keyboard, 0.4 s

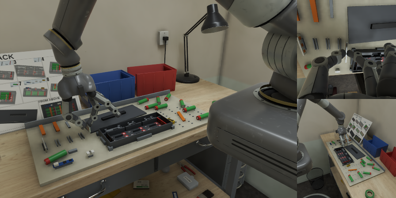R -212 364 663, 11 99 8, 84 -13 53, 0, tips 0 -13 176, 30 108 169, 0 10 178, -30 106 170. Base. Camera 436, 0 39 92, 100 -1 0

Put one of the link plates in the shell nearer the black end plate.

> d91 r6 w2 i1 j1 index 0 -4 2 ring 0 -1 1
